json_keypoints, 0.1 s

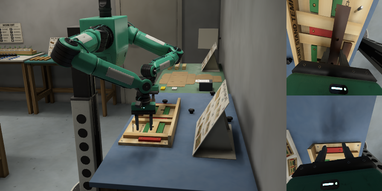R 355 -480 115, 0 -1 -100, -99 -13 0, 52. L 317 -96 99, 0 0 -100, -100 1 0, 31. Base. Camera 616 -1826 681, -18 94 -29, 98 18 -3
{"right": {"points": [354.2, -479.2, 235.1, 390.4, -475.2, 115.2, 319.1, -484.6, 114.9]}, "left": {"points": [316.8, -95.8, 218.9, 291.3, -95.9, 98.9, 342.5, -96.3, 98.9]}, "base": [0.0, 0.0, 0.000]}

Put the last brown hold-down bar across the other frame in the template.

{"right": {"points": [354.1, -479.3, 235.0, 390.3, -475.3, 115.2, 319.1, -484.7, 114.9]}, "left": {"points": [261.0, -122.1, 216.5, 241.6, -122.4, 96.6, 279.7, -122.7, 96.5]}, "base": [0.1, 0.0, 0.000]}
